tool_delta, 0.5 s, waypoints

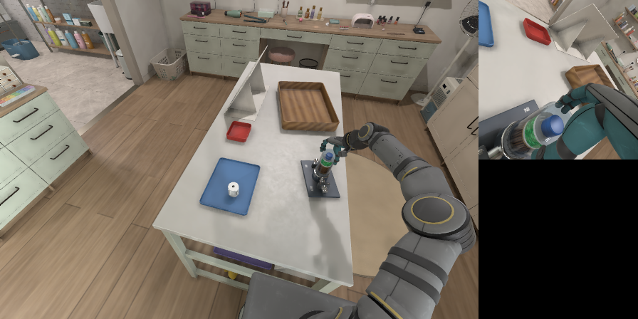R 353 606 567, 1 100 -2, -34 2 94, 66, tips 12 0 104, 18 78 106, 4 79 105. Base. Head 16 48. Camera 1555, 0 74 67, 100 0 0

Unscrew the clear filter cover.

R500498501499501643501t500500500i500500500m500500500 B500500500
